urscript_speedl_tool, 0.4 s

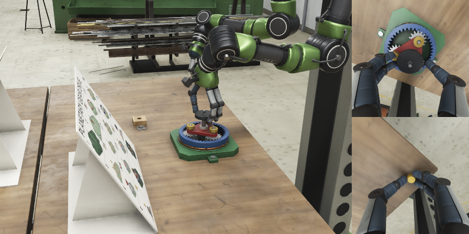R 91 604 1805, 0 100 0, 56 0 83, 12, tips 0 -15 145, 12 13 147, -12 15 146. L 85 515 1193, 0 100 0, -58 0 81, 63, tips 0 41 145, 12 -40 147, -12 -39 147. Base. Camera 622, 0 41 91, 100 0 0

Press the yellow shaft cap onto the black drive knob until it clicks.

speedl(in_tool([0.000, 0.000, 0.000, 0.00, 0.00, 0.00]), a=5) # right
rq_move(255) # right
set_thumb([0.000, 0.006, -0.004]) # right
set_index([0.000, -0.005, -0.004]) # right
set_middle([0.000, -0.004, -0.002]) # right
speedl(in_tool([0.000, 0.000, 0.000, 0.00, 0.00, 0.00]), a=5) # left
rq_move(125) # left
set_thumb([0.000, 0.000, 0.000]) # left
set_index([0.000, 0.000, 0.000]) # left
set_middle([0.000, 0.000, 0.000]) # left
set_base([0.000, 0.000, 0.000])
